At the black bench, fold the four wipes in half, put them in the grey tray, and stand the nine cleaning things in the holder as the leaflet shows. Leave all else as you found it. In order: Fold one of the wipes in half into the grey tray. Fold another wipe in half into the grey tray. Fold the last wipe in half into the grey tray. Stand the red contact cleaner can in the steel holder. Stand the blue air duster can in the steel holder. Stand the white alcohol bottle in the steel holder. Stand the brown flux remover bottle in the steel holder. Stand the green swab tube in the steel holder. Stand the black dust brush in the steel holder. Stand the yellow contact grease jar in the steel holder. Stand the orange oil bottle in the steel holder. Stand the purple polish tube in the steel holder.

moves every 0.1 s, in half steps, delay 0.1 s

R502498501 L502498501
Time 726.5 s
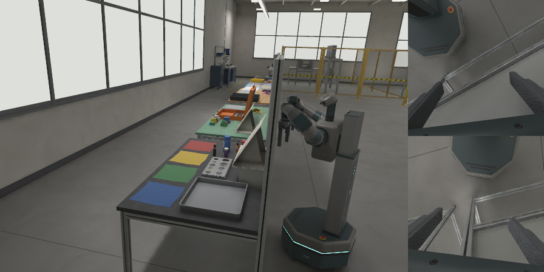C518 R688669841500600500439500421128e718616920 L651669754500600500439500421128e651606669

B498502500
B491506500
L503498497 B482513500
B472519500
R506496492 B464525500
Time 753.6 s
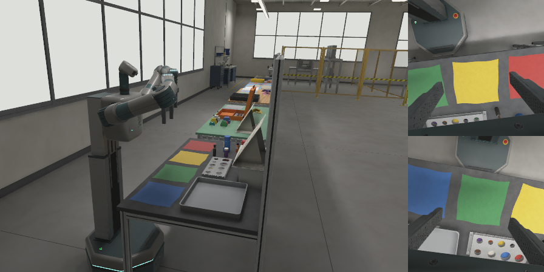C518 R445619703500600500523500597128e451566620 L443619798500600500523500597128e409556875

hold
hold
hold
hold
R495506487500506500500
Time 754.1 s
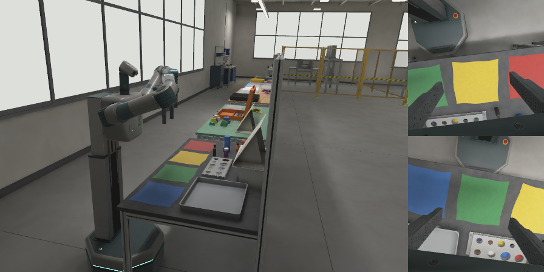C518 R446619703500600500523500597128e451566620 L444619799499600500523500597128e409556876

R494514475500510500494
R490528458500520500500
R487538441500526500495
R485550423500536500500
R483558407500542500494
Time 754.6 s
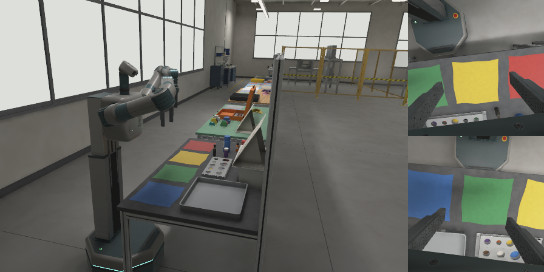C518 R445624697500600500534500594117e449568615 L444619799499600500523500597128e409556876

R481566397500546500500e442544396
R480568394500548500494
R478568393500550500500
R478568393500550500495
R478570393500550500500
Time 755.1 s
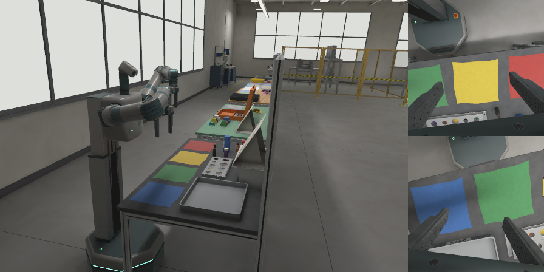C518 R441637677500600500561500579100e438577595 L444619798499600500523500597128e409557876

R478570393500550500494e404558406
R478570393498548499500e400560410
R481570392498548499494e391556415
R481570392498550499500
R480570394500550500495
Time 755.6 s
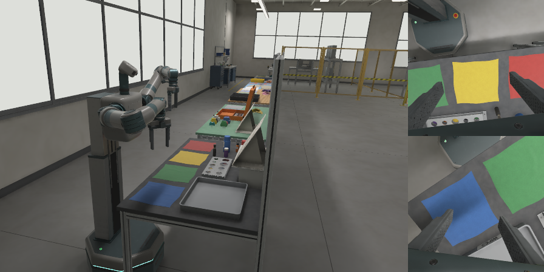C518 R438651656500600500584500554088e419589576 L444619798500600500523500597128e409557876

R480570394500550500500
R480570394500550500494
R480568394498550499500
R480568394498550499494
R480568394497548501500
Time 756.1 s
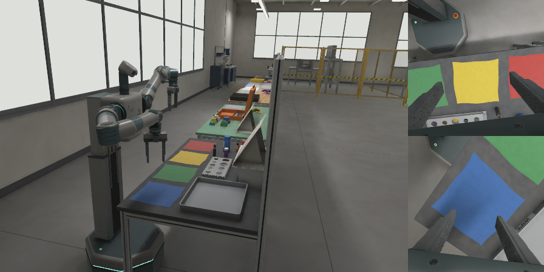C518 R435665636500600501597500523071e394600563 L444619798500600500523500597128e410557876

R480570394498548499495
R480570394498548499500
R480568394498548499496
R480562403498544499500
R484554416498540499500
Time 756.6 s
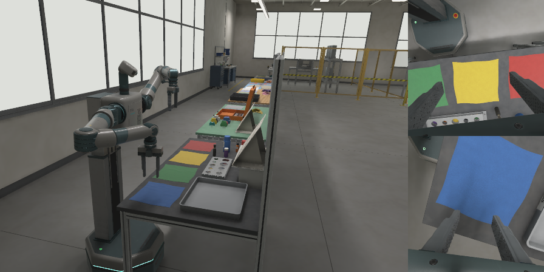C518 R431679615500600501599500490062e370607558 L444619798500600500523500597128e410557876

R488542435498532499500
R491530452498524499500
R494518471
R496508485498508499497
R496502494500502500497
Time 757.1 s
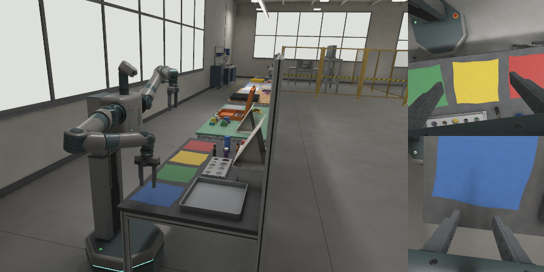C518 R429686604500600500596500472062e359608558 L444619798500600500523500597128e410556876

R498500499
R498498499500500500500
R499498502
hold
hold
hold
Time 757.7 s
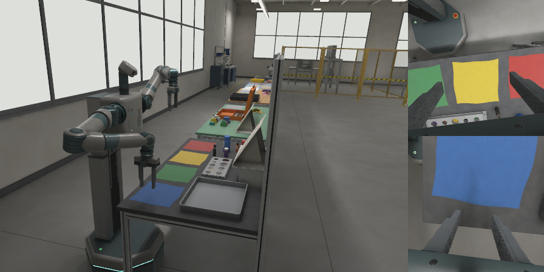C518 R429686603500600500596500471059e358608558 L444619798500600500523500597128e410556876

hold
hold
R497498501
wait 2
R497498501
L500500500498498499500
L503502499496496500500
L506506496493494501500
L510508493490490502500
L513510491487486505500
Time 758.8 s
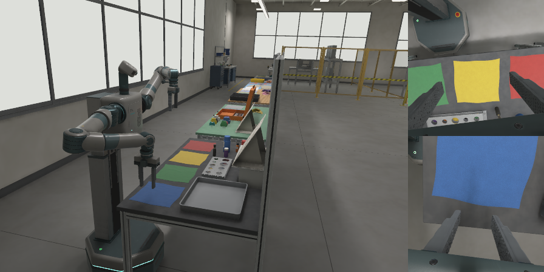C518 R429686603500600500596500471059e358608558 L444619798499600498521502598128e410558876

L518512489482482505500e505534513
L521516488480480504500e508544517
L524518487478476505500e507552519
L526520486478474505500
L530522487477470507500
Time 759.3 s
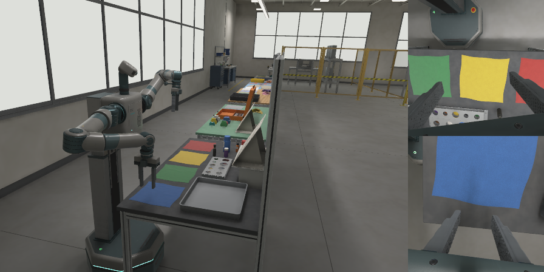C518 R429686603500600500596500471059e358608558 L449622795497599485508515599128e411565879

L530524487476468509500
L533526486477466512500
L533530484476466513500e521586516
L535532481475466515500e523588513
R497498501 L538536475475464517500
